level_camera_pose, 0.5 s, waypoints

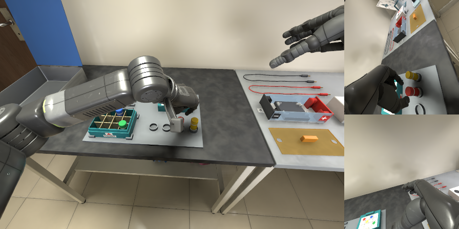R 227 125 313, -55 67 50, 58 -13 81, 96, tips 15 -12 123, 21 106 124, 4 106 125, -13 107 122, -28 104 102. L 29 354 347, -12 95 28, -90 2 -44, 18, tips 15 -24 124, 15 -70 125, 7 -44 74, -10 -40 66, -22 -39 59. Camera 437, 0 71 70, 100 0 0
R557531328445567550558487581096t500500500i500500500m500500500r500500500l500500500 L507588337488595528410502456018t500500500i500500500m500500500r500500500l500500500

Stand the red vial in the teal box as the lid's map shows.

L507593337488595528411502455018m500501499r500500499
